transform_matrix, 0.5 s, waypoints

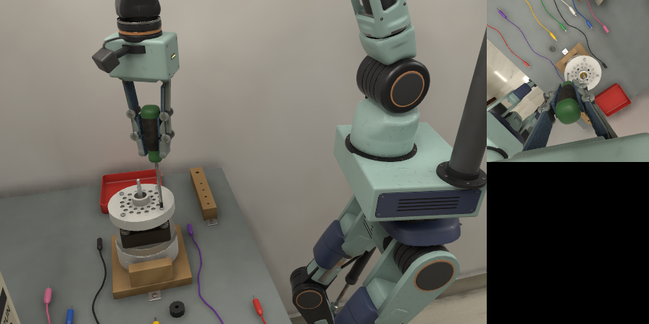R 489 144 294, 0 1 -100, 97 -26 0, 26. Base. Camera 385 810 642, -6 -86 -51, -100 7 0
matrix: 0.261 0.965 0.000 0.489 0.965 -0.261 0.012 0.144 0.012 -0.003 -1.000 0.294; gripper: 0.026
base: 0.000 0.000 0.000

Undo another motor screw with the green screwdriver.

matrix: -0.760 0.650 0.002 0.487 0.650 0.759 0.008 0.142 0.004 0.008 -1.000 0.291; gripper: 0.000
